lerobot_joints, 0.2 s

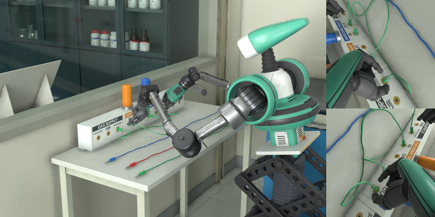R joints 69 31 -48 96 46 -74 -54, 654 -111 877, 62 -34 -71, 16 94 -31, 16, tips 15 25 124, 15 69 126, 6 44 74, -10 40 66, -21 38 59. L joints 56 34 -27 98 48 -79 -70, 652 214 877, 62 34 -71, -16 94 31, 17, tips 15 -25 124, 15 -69 125, 7 -44 74, -10 -40 66, -21 -39 59. Torso joints 166. Base. Camera -616 1866 1574, 53 -80 -29, -83 -55 0
{"right_j1.pos": 68.8, "right_j2.pos": 30.8, "right_j3.pos": -47.8, "right_j4.pos": 95.8, "right_j5.pos": 46.1, "right_j6.pos": -74.3, "right_j7.pos": -53.6, "right_grip.pos": 17, "right_thumb_x.pos": 15.2, "right_thumb_y.pos": 24.7, "right_thumb_z.pos": 124.1, "right_index_x.pos": 15.4, "right_index_y.pos": 68.6, "right_index_z.pos": 125.6, "right_middle_x.pos": 6.3, "right_middle_y.pos": 43.7, "right_middle_z.pos": 74.2, "right_ring_x.pos": -9.9, "right_ring_y.pos": 40.4, "right_ring_z.pos": 66.0, "right_little_x.pos": -21.4, "right_little_y.pos": 38.5, "right_little_z.pos": 59.2, "left_j1.pos": 55.7, "left_j2.pos": 34.3, "left_j3.pos": -26.5, "left_j4.pos": 97.8, "left_j5.pos": 48.3, "left_j6.pos": -78.8, "left_j7.pos": -70.5, "left_grip.pos": 17, "left_thumb_x.pos": 14.9, "left_thumb_y.pos": -25.0, "left_thumb_z.pos": 124.5, "left_index_x.pos": 15.2, "left_index_y.pos": -69.3, "left_index_z.pos": 124.9, "left_middle_x.pos": 6.6, "left_middle_y.pos": -43.7, "left_middle_z.pos": 74.4, "left_ring_x.pos": -9.7, "left_ring_y.pos": -40.2, "left_ring_z.pos": 65.6, "left_little_x.pos": -21.0, "left_little_y.pos": -38.9, "left_little_z.pos": 59.4, "t1.pos": 165.7, "forward.pos": 0.0, "left.pos": 0.0, "turn_left.pos": 0.0}

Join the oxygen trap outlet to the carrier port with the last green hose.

{"right_j1.pos": 68.7, "right_j2.pos": 30.6, "right_j3.pos": -47.9, "right_j4.pos": 95.3, "right_j5.pos": 46.3, "right_j6.pos": -74.2, "right_j7.pos": -53.9, "right_grip.pos": 17, "right_thumb_x.pos": 14.7, "right_thumb_y.pos": 24.1, "right_thumb_z.pos": 124.2, "right_index_x.pos": 15.3, "right_index_y.pos": 68.7, "right_index_z.pos": 125.2, "right_middle_x.pos": 6.1, "right_middle_y.pos": 43.9, "right_middle_z.pos": 74.4, "right_ring_x.pos": -10.0, "right_ring_y.pos": 40.5, "right_ring_z.pos": 65.8, "right_little_x.pos": -20.9, "right_little_y.pos": 38.5, "right_little_z.pos": 59.0, "left_j1.pos": 56.2, "left_j2.pos": 34.8, "left_j3.pos": -27.6, "left_j4.pos": 97.1, "left_j5.pos": 49.0, "left_j6.pos": -78.3, "left_j7.pos": -70.2, "left_grip.pos": 17, "left_thumb_x.pos": 15.2, "left_thumb_y.pos": -24.5, "left_thumb_z.pos": 124.4, "left_index_x.pos": 15.2, "left_index_y.pos": -68.8, "left_index_z.pos": 124.8, "left_middle_x.pos": 6.6, "left_middle_y.pos": -43.7, "left_middle_z.pos": 74.5, "left_ring_x.pos": -9.8, "left_ring_y.pos": -40.2, "left_ring_z.pos": 65.5, "left_little_x.pos": -20.4, "left_little_y.pos": -38.9, "left_little_z.pos": 58.6, "t1.pos": 171.2, "forward.pos": 0.0, "left.pos": 0.0, "turn_left.pos": 0.0}
